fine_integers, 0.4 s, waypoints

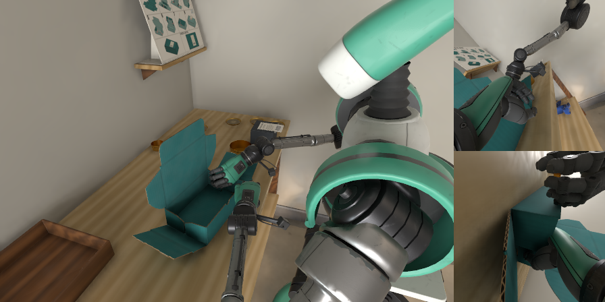R 499 -114 32, 81 2 -59, -6 100 -5, 0, tips 18 45 122, 21 57 126, 5 54 125, -13 50 122, -28 51 109. L 336 -71 47, 18 -58 -79, -22 76 -61, 15, tips 15 -32 124, 21 -62 125, 4 -62 125, -12 -63 122, -28 -65 110. Base. Camera 126 541 628, 38 -76 -52, -90 -44 -1
49897,-11429,3165,-1016,21974,-232,0,1760,4525,12242,2129,5718,12634,456,5387,12533,-1296,5007,12207,-2756,5096,10934,33566,-7055,4680,-4069,28570,-9675,1530,1484,-3158,12449,2106,-6197,12514,417,-6179,12535,-1214,-6298,12160,-2845,-6513,10965,0,0,0

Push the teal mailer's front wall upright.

49948,-11647,2199,-815,21668,-886,0,2077,7923,10132,1903,3146,11423,513,4451,12003,-1160,4391,11890,-2706,5117,10947,32271,-6789,4170,-4083,28613,-9665,2701,1484,-2357,12449,2106,-6997,12514,417,-6979,12535,-1214,-6998,12160,-2917,-7307,10950,0,5,0
